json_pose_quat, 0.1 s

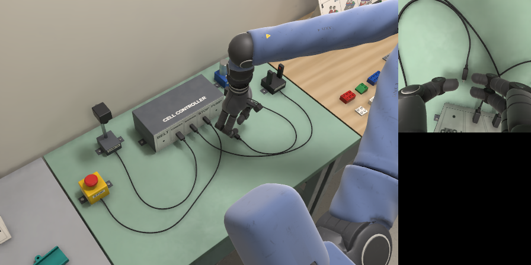R 605 -386 50, -1 0 -100, -20 98 0, 22, tips 0 -23 159, 15 22 160, -15 22 160. Base. Camera -29 246 1147, 49 -37 -79, -61 -79 -1
{"arm": {"position": [0.605, -0.386, 0.050], "rotation": [0.007, 0.099, -0.995, 0.001], "gripper": 0.022, "thumb": [0.000, -0.023, 0.159], "index": [0.015, 0.022, 0.160], "middle": [-0.015, 0.022, 0.160]}, "base": [0.000, 0.000, 0.000]}

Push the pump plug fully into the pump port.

{"arm": {"position": [0.599, -0.386, 0.035], "rotation": [0.004, 0.104, -0.995, -0.003], "gripper": 0.023}}
